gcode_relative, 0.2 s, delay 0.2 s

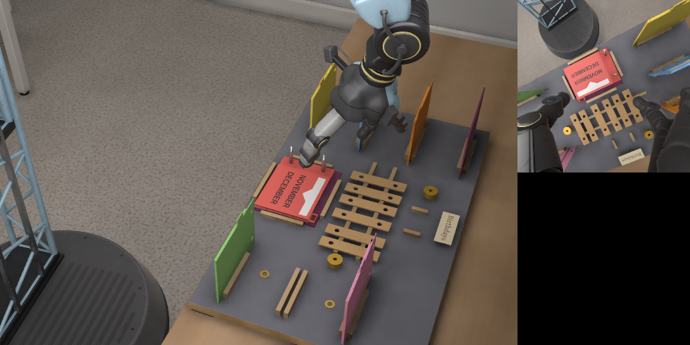R 709 38 148, -30 11 -95, 57 82 -8, 112, tips 0 -72 176, 30 124 157, 0 63 178, -30 124 157. Camera 867 -978 1002, -21 71 -67, 96 28 -1

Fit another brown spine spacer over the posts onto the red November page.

G91 G1 X11.9 Y6.9 Z1.0 A-1.9 B-1.4 C-7.4 S89.6
M100 (thumb) 0.0 5.2 0.0
M100 (middle) 0.0 -3.0 0.0
